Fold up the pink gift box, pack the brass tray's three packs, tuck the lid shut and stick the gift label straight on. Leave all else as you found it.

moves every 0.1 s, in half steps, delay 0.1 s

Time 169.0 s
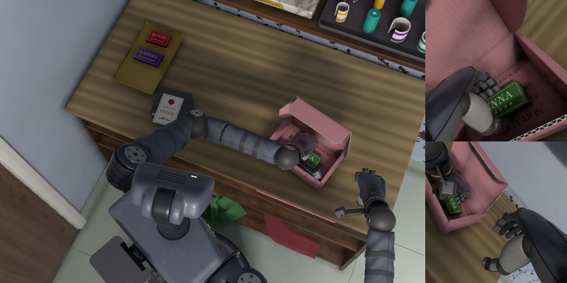C567 R595894375501599517507483598052t515513624i521580625m504581625r488581621l472583609e580856265 L562933420504600505438507422049t513490624i521425625m504426626r487426622l472428610e470891431

Lt501505500i500491500m500488499r500489500l501487500
Lt502501500m500490499
Lt502499500
Lm500499500l500496499
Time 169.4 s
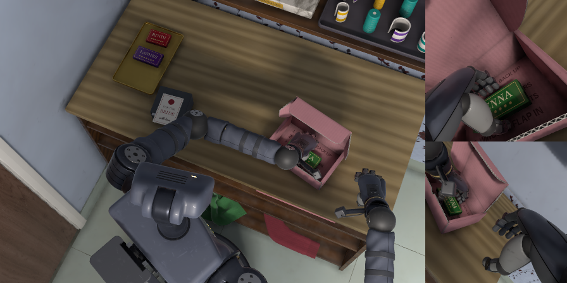C567 R595894375501599517507483598052t515513624i521580625m504581625r488581621l472583609e580856265 L562933420504600505438507422063t514493624i521416625m504415625r487416622l473415610e470891431

hold
hold
L499458498503500497500
L497418497507500494500
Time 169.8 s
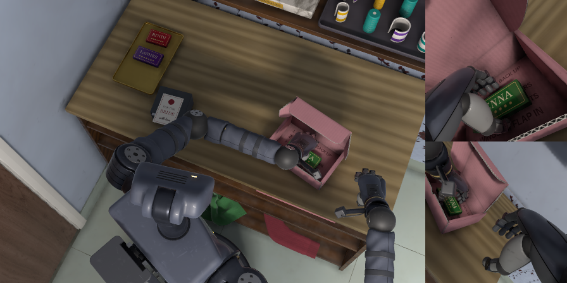C567 R595894375501599517507483598052t515513624i521580625m504581625r488581621l472583609e580856265 L562932420504600506438507422062t515492624i521415625m504415625r487415622l473412609e470891431

L495404497509500494500e513466517
L492408494507500494500e513464517
L474422480505500497500
L450442467505500497500
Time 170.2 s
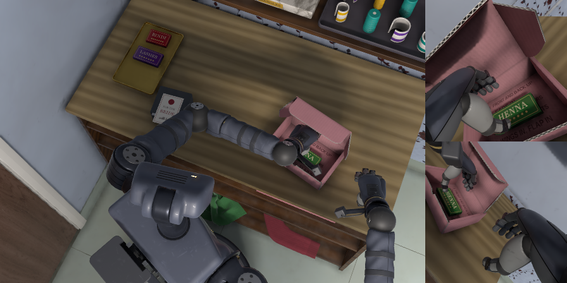C567 R595894375501599517507483598052t515513624i521580625m504581625r488581621l472583609e580856265 L561912419509599511438514423062t515492624i521415625m504415625r487414622l473412609e472885434

L426462472
L411476490
L399490524497500505500e426502542
L395500556493500506500e398496553
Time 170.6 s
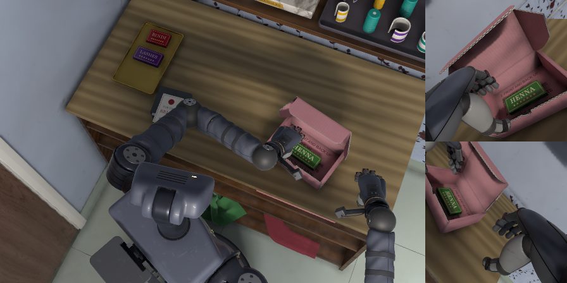C567 R595894375501599517507483598052t515513624i521580625m504581625r488581621l472583609e580856265 L544904415511599513438517423062t515492624i521415625m504415625r487414622l473412609e466885438

L398504576493498506500e381490552
L404504585495498505500e375482543
L424502596495498503500e379472536
L441500608497496503500e390464529
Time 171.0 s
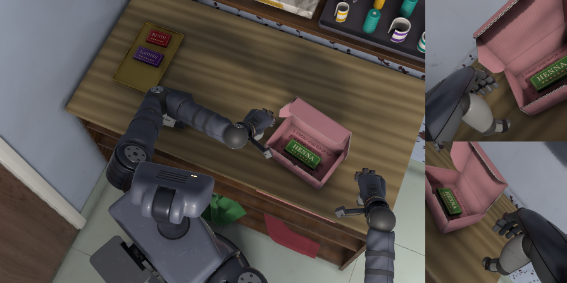C567 R595894375501599517507483598052t515513624i521580625m504581625r488581621l472583609e580856265 L523905432507599509439511422062t515492624i521415625m504415625r487414622l473412609e441883449

L452500616499494502500e404460519
L454502617499492502500i500499500m500499500r500499500e412460512
L442500612500492500500
L430498603500492500500t500501500i500498500m500498500r500498500
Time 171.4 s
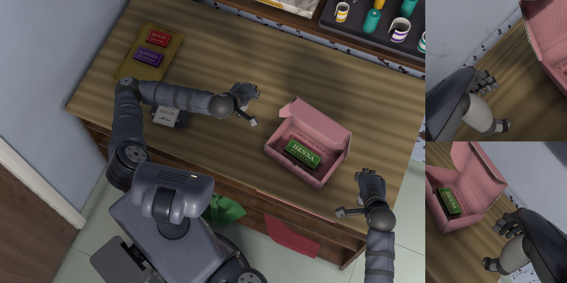C567 R595894375501599517507483598052t515513624i521580625m504581625r488581621l472583609e580856265 L512905456505600507442509419062t515492624i521415625m504415625r487414622l473412609e419875453

L415498593500492500500r500499500
L406500584500492500500t500502500i500498500m500498500r500498500l500498500
L400500576500492500500
L396500570500492500500t500503500i500498500m500498500r500498500l500498500
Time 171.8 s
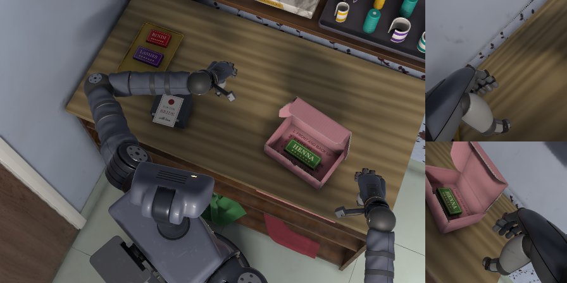C567 R595894375501599517507483598052t515513624i521580625m504581625r488581621l472583609e580856265 L492905476505600507447509416065t515493624i521413625m504413625r487412622l473410609e398864451

L393500565500492500500l500499500
L392498561498492501500t500502500i500498500m500498500r500498500l500498499
L392498561498492501500
L390500562500490500500t500502500i500498500m500498500r500497500l500498499
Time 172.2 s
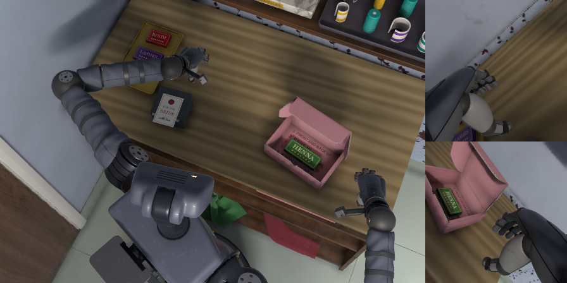C567 R595894375501599517507483598052t515513624i521580625m504581625r488581621l472583609e580856265 L469905490504600507452508413070t515496624i521411625m504411625r487410622l473409608e380846444

L390500562501492502500i500498500r500498500
L392504561499492502500t500502500i500498500m500498500r500498500l500498500e471448466
L398514562498494501500
L409524563500494500500
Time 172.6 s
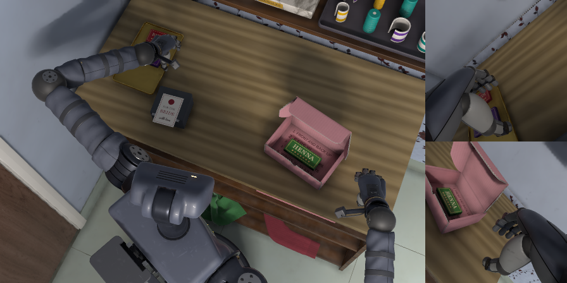C567 R595894375501599517507483598052t515513624i521580625m504581625r488581621l472583609e580856265 L445905504503600506457507410073t515497624i521409625m504409625r487408622l472406607e372831436

L422536559
L436542554
L445548550
L450544546
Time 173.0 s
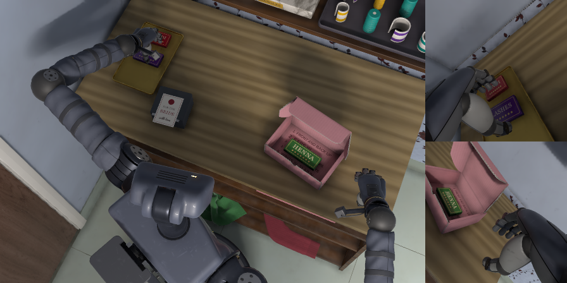C567 R595894375501599517507483598052t515513624i521580625m504581625r488581621l472583609e580856265 L429913516503600506459507409074t515498624i521409625m504408625r487408622l473408608e371830436

L470528528
L490510509
hold
hold
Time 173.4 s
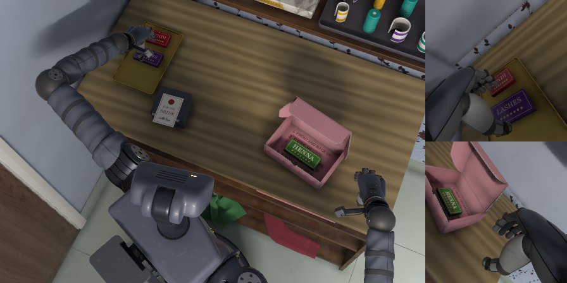C567 R594894375501599517507483598052t515513624i521580625m504581625r488581621l472583609e580856265 L423919521503600506459507409074t515498624i521409625m504408625r487408622l473408608e373834438

L500498500
hold
L501514502r500501500l499499500
L501540502
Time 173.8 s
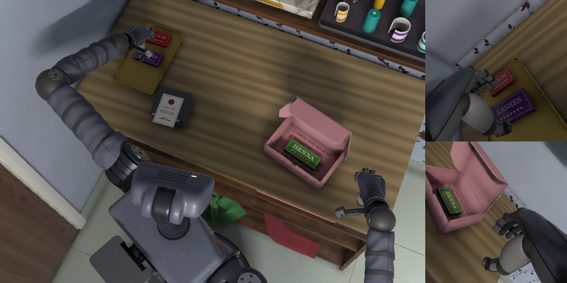C567 R595894375501599517507483598052t515513624i521580625m504581625r488581621l472583609e580856265 L423919521503600506459507409074t515498624i521409625m504408625r487408622l473408608e373834438

L501554502
L501550502
L498540501
L498534499
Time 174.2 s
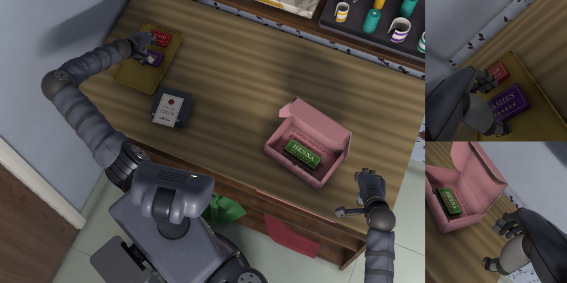C567 R595894375501599517507483598052t515513624i521580625m504581625r488581621l472583609e580856265 L424929522503600506459507409074t515498624i521409625m504408625r487408622l472407608e375839440

L500524500
hold
L500502500
hold
Lt501491500i500509500m500508500r500508500l501507501
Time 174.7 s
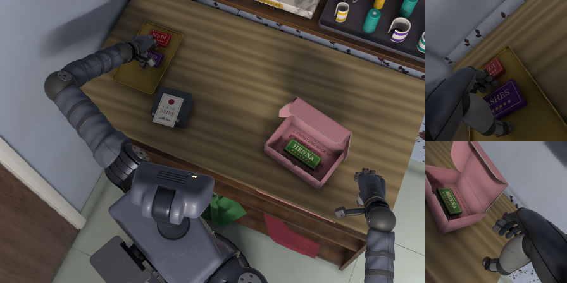C567 R595894375501599517507483598052t515513624i521580625m504581625r488581621l472583609e580856265 L423933521503600506459507409075t514498624i521409625m504408625r487408622l472407608e376842441

Lt501487500i500513500m500512500r500512500l501511501
Li500513500m500512500r500512500l500513501
Lt500489500i500505500r500505500l500505500
Lt500501500i499500500m500505500r500505500l500504500
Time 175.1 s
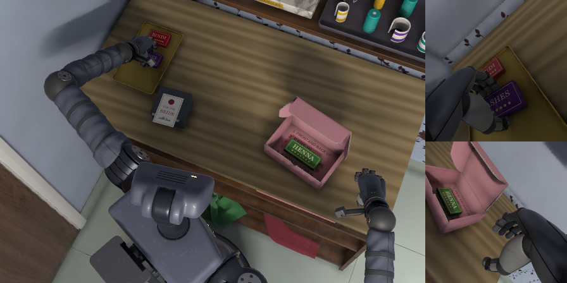C567 R595894375501599517507483598052t515513624i521580625m504581625r488581621l472583609e580856265 L423933521503600506459507409053t515488624i521421625m504420625r487420622l473420609e376842441

Lt500499500i500501500m501500500r500501500l500504500
Lt500494500i500504500m500501500
Lt500488499i500506499m500501499r500501500
Lm500503499
Lt500487499i500507499m500505499l500502500
Lr501502499
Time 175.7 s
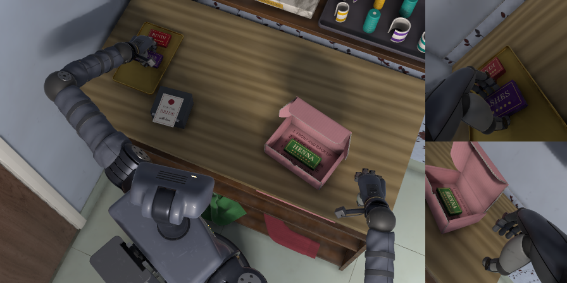C567 R595894375501599517507483598052t515513624i521580625m504581625r488581621l472583609e580856265 L423933521503600506459507409051t516487624i521422625m504421625r487421622l473424609e376842441

hold
hold
L500476500r500501500
L500448500
L501418502
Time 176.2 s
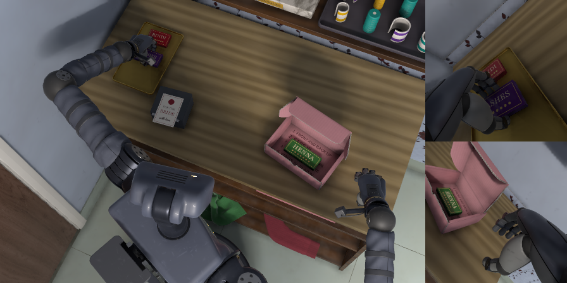C567 R595894375501599517507483598052t515513624i521580625m504581625r488581621l472583609e580856265 L423930521503600506459507409050t516487625i521422625m504422625r488421621l473426609e376841441

L503404497
L521404486500502500500
L546418471
L573446456500504500500
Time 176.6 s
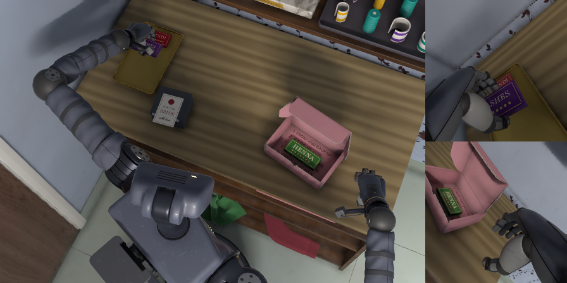C567 R594894375501599517507483598052t515513624i521580625m504581625r488581621l472583609e580856265 L427910520503600507458507409050t515487625i521422625m504422625r488421621l473426609e372831437

L593472443501506498500
L605490435501506498500
L609498434501508498500
L609500434499508498500
